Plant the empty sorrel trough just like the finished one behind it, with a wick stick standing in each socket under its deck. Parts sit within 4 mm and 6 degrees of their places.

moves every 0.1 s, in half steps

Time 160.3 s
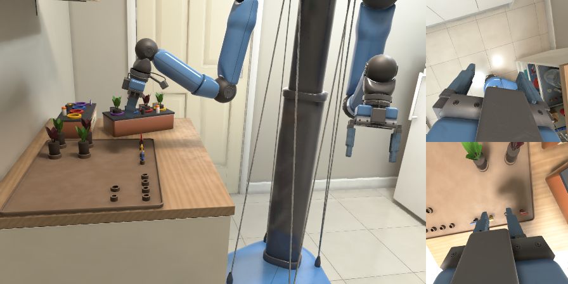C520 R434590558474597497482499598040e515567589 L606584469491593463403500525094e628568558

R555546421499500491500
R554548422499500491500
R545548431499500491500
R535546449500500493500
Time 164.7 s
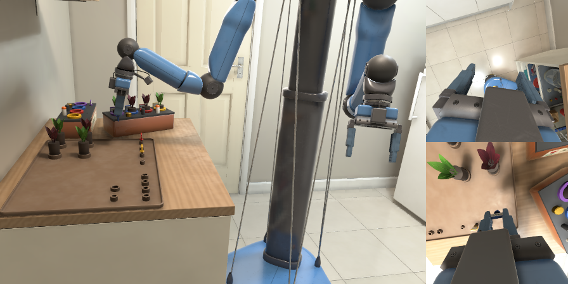C520 R417591578483598496480501598026e500564591 L606584469491593464403500525094e628568558

R437478586
R437482586
R437484586
R440486587
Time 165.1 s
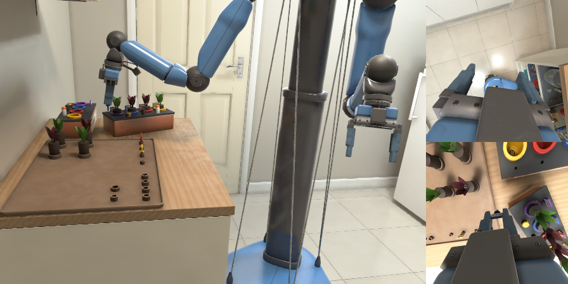C520 R403587597483598496480501598026e487559597 L606584469491593464403500525094e628568558

R440490587
R437492586
R435494587
R435498587
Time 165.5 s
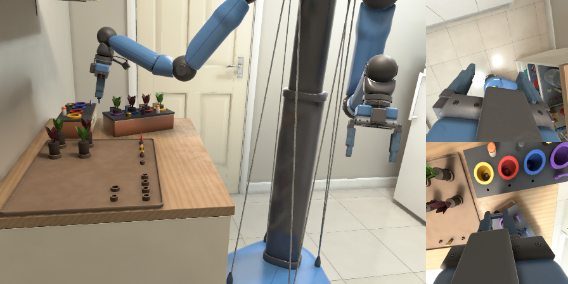C520 R391586613483598496480501598026e475550605 L606584469491593464403500525094e628568558

R437506586
R440516582
R450526572
R462536553
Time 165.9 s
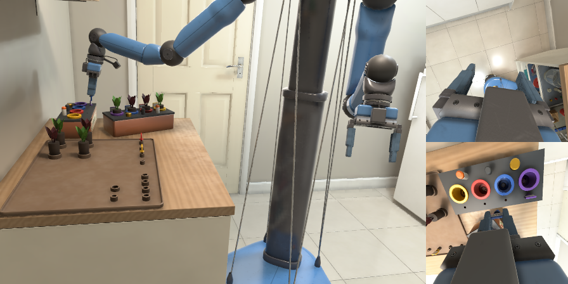C520 R376589634483599496480501598026e463538614 L606584469491593463403500525094e628568558

R474536531
R488530514
R497518502503500501500
R501508497
